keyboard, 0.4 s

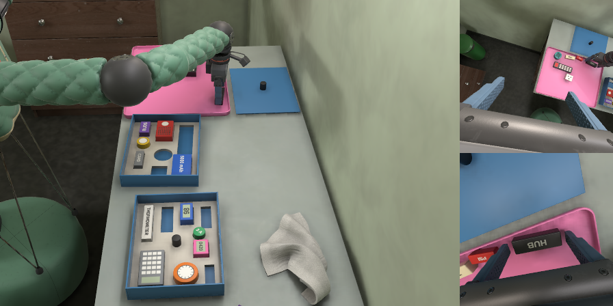R -18 937 1424, 0 100 0, -7 0 -100, 98. L -330 488 1805, 43 90 6, 14 0 -99, 110. Base. Camera 966, 1 65 76, 100 -2 0

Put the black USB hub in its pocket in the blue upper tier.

R> x26
